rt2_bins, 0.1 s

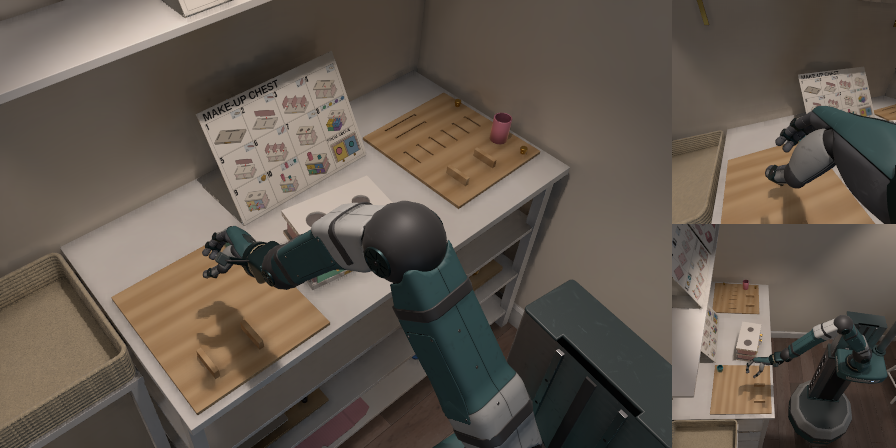R 209 -632 1013, 58 -40 -71, -52 -85 6, 32, tips 15 23 124, 23 70 125, 7 70 125. Base. Camera 447 181 1980, -37 -58 -73, -84 54 0

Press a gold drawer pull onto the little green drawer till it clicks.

0 128 128 128 128 128 128 171 128 128 128 128 128 128 128 128 128 114 128 128
